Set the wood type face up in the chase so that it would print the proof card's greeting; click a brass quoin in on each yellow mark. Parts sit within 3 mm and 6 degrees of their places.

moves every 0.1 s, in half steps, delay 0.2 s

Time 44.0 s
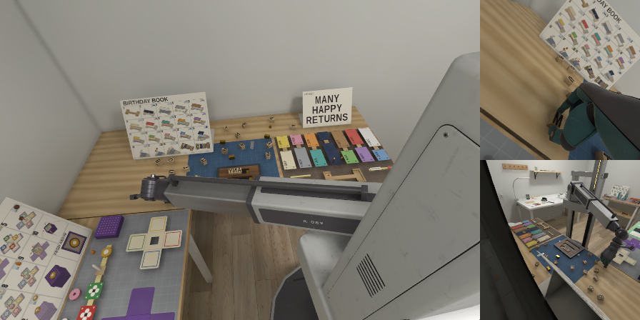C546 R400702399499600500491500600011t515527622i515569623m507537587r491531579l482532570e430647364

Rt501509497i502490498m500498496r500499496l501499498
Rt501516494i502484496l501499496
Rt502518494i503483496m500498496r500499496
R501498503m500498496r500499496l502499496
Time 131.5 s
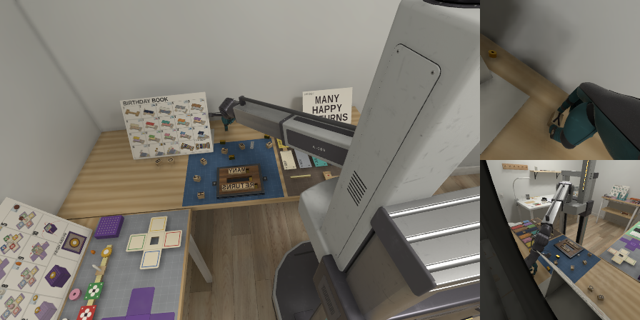C546 R458702515491600499496500600009t515530622i515570623m506536587r492531578l482532570e484647469

Rt501516494i502482496m500498496
R502494501t502517494i502481496m500498496r500499496l502499496
R502486501m500498496r500499496l502499496
R501474496500496500500m500499496r500499496
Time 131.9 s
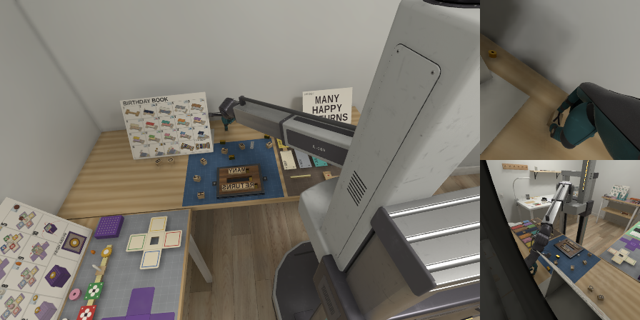C546 R458702515491600499496500600005t515531621i516569623m506534583r492530575l483531567e484647468

R503464491500488500500m500499496r500499496l501499496
R505460474500474500500m500499496r500499496l500499496
R504458459500458500500m500499496r500499496l500500497
R506464441500442500500m500499496r500499496l500500498
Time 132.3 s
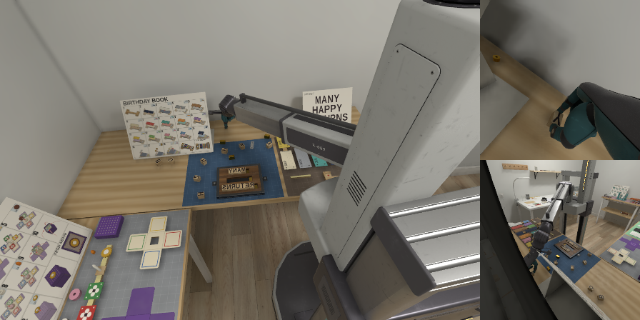C546 R459696513491600499490500599005t515531622i516568623m507533578r492529571l484530562e487641466

R508472429499428502500m500499496r500499496l501501498
R508476422499422502500
R506480422499420502500m500500497r500500497l500501499
R507486420497420501500
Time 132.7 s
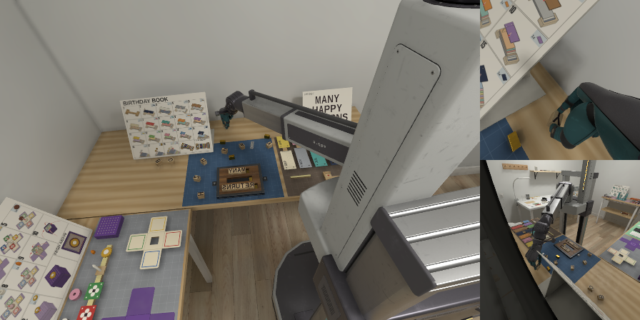C546 R460689501493600496452500588004t515531622i516568623m507532574r492528567l483530559e496636461

R509492420497418501500
R507496420497418501500m500501498r499501498
R508498418497418501500
R508500418496418501500
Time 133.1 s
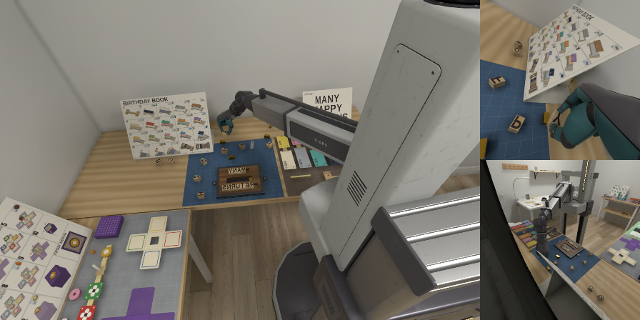C546 R461686480497600493407500537004t515531622i516568623m507532571r492528565l483531557e505633457

R506500417496418501500
R506500417496418501500
R508500418496420499500
R507504420498420499500
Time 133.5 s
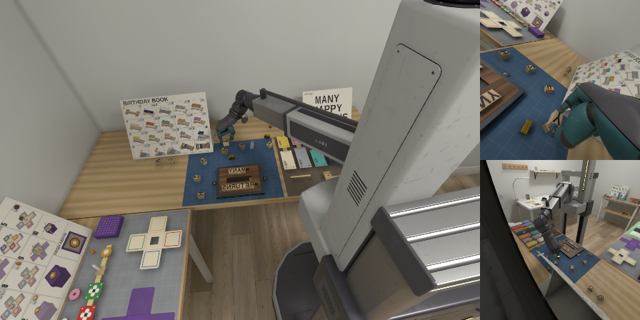C546 R462686464502600493401500484005t515531622i516568623m507533570r492529565l483531557e504633456

R506506417498418499500
R508510418496418499500
R508514418496420499500
R507518420496422499500
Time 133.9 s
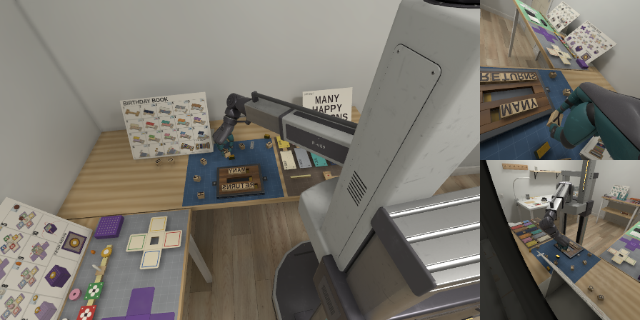C546 R464687443506600496435501424005t515531622i516568623m507533570r492529565l483531557e491634449

R508522424499426497500
R507522437499438497500
R506520453498454499500
R504516472498472499500
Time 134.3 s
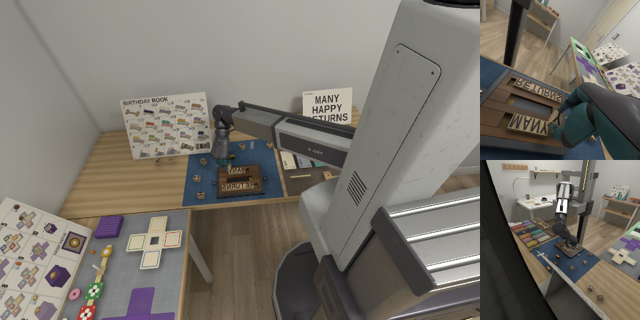C546 R465691426508600500486501401005t515531622i516568623m507533570r492529565l483531557e479637437

R502512488499486497500
R501506496
hold
hold
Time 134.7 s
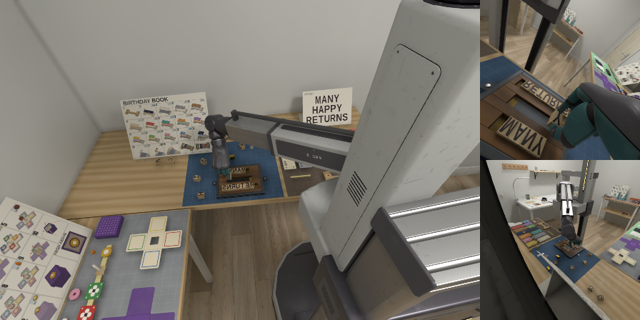C546 R466695420509600501505500400005t515531622i516568623m507533570r492529565l483531557e476640433

hold
R501502503499500502500
R503506503
R503508503
R501508503
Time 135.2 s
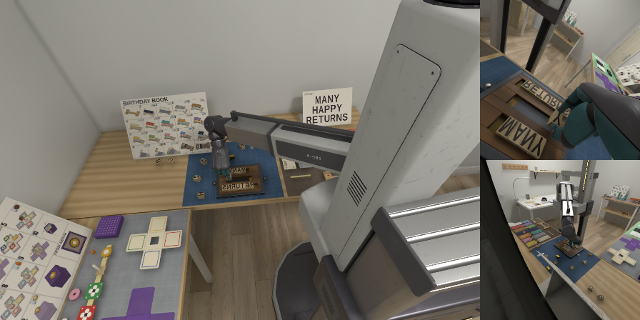C546 R466695420509600501505500400005t515531622i516568623m507533570r492529565l483531557e476640433

R501508503
R502510501
R502510501499502502500
R501508503
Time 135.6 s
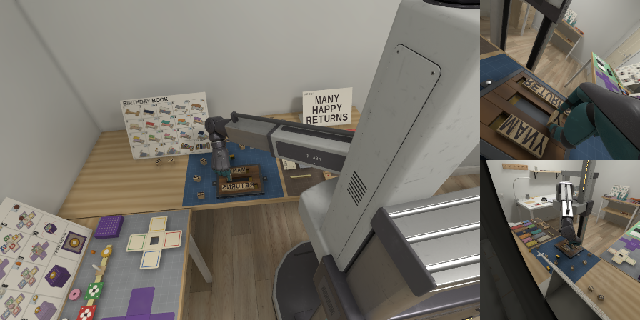C546 R466697420509600501505500400005t515531622i516568623m507533570r492529565l483531557e476642433

R501508503
R501508503
R499508502
R497508503
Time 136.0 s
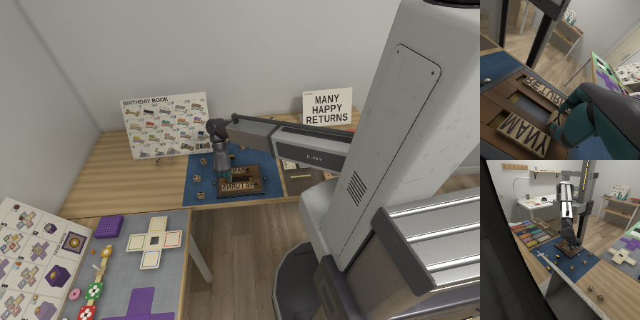C546 R466699420508600500504500400004t515531621i516569623m507533570r492529565l483531557e477644433

R495504502
hold
hold
hold
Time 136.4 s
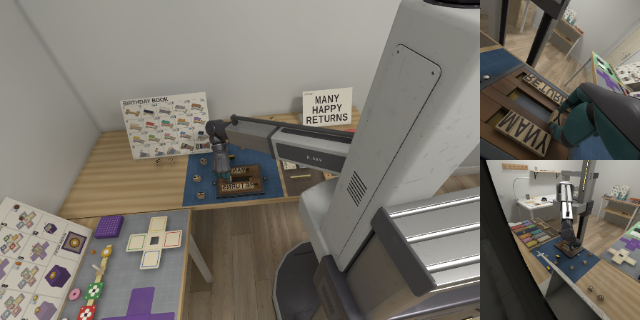C546 R465701420508600500504500400004t515531621i516569623m507533570r492529565l483531557e476645433

Rt501508498i501491499r500500499
Rt501500500i500499500r499500500
R499498502t500499500i500501500r499500500
Rr500500499
Rt500499500i500501500r500500499
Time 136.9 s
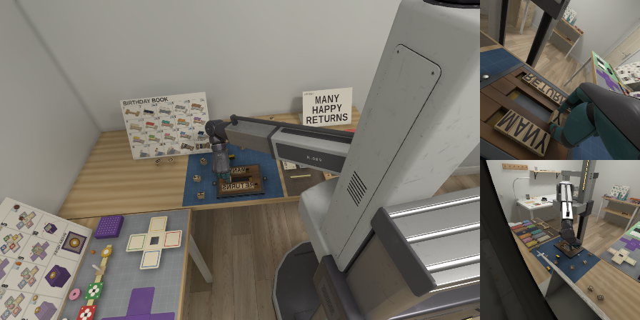C546 R465701420508600500504500400006t516530622i515570623m507533570r492529565l483531557e476645433

Ri500501500
R502500501t500498500i500502500
R503500499i500502500
Rm500500501r500500501l500500501
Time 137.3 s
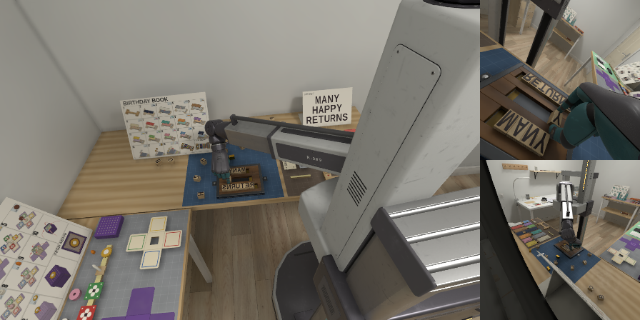C546 R465700420508600500504500400008t515529622i516571623m507533570r492529565l483531557e475645433

Rt500497500i500499500m500500503r500500503l500500502
Rm500501510r500500505l500501505
Rm500501506r500500505l500501506
Rt500497500m500501504
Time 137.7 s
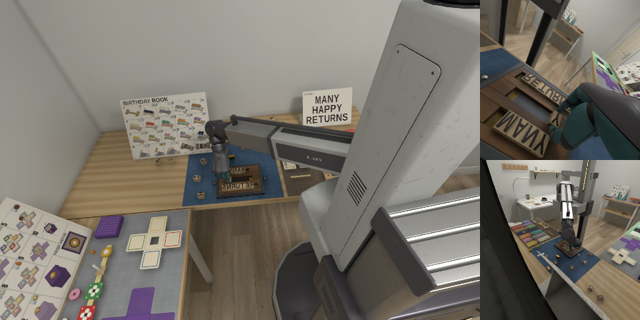C546 R465700420508600500504500400010t515527622i516572623m507533573r492529568l483531559e476645433

R501496503m500501503r500501503
R501490503m500501505r500501502l500500502
R501482503t500497501r500501502l500500502
R502474505m500501504r500501502l500500502
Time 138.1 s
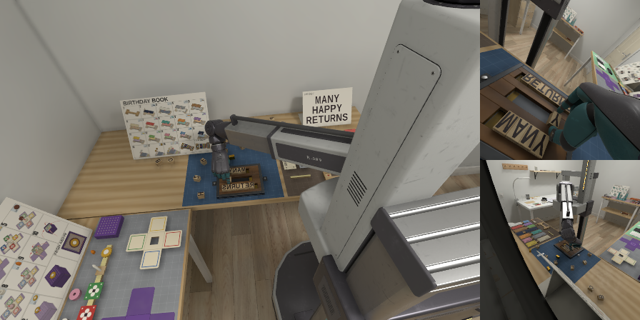C546 R465700420508600500504500400012t515526621i516571623m507534579r492529572l482532563e476645433

R509468516500506500500t500496500i500503500m500501503r500501503l500501502
R518466532499514502500m499501504l500501502
R531468557499524502500m499501503r500501503l500501505
R542472579499534502500
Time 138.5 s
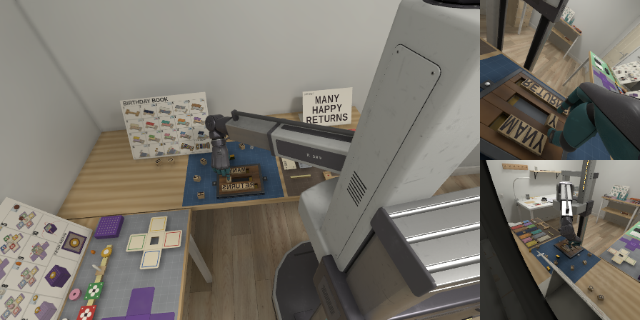C546 R466694422508600500501500400017t515522622i516573623m507535584r492530575l482532566e477640434

R553476595501542504500m500501501
R561480609502548505500
R563486611502550505500l500500501
R562492613502552505500
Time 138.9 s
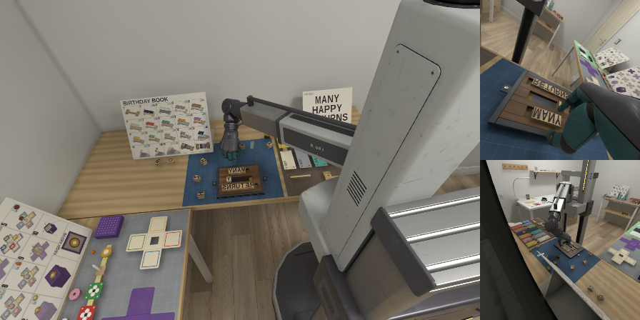C546 R476688440505600498473500404020t515520622i516574623m506536586r492531578l482533570e492635448

R564496614503552503500
R564498614503550503500
R564500614505550504500
R563502611506550502500
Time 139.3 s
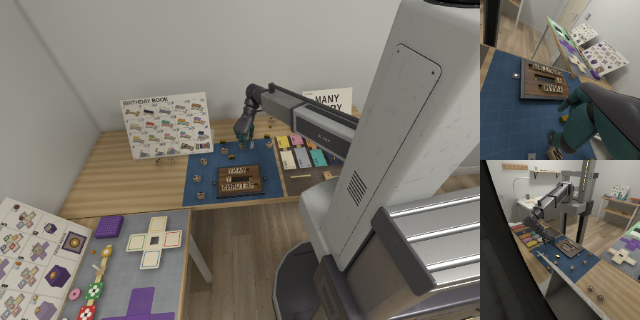C546 R490686465501600498437499422020t515520622i516574623m506536586r492531578l482532570e513633466

R562502613506552502500
R562504613506552502500
R563510611506550500500
R563514611506550500500
